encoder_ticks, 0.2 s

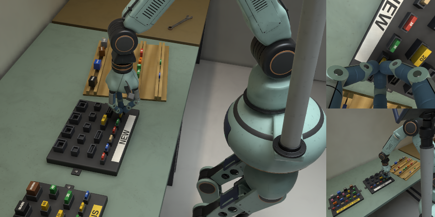R joints -20 20 115 -5 37 24, 394 151 70, 1 0 -100, 100 0 1, 1, tips 0 -11 145, 7 3 145, -7 3 145. Torso joints 273. Base. Camera 150 1034 864, 10 -75 -65, -98 -19 7
1816,2273,3360,1993,2471,2319,1,0,-11,145,7,3,145,-7,3,145,273,0,0,2048

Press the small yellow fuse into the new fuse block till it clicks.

1817,2288,3363,1992,2454,2319,0,0,-10,145,4,2,144,-5,2,144,273,0,0,2048
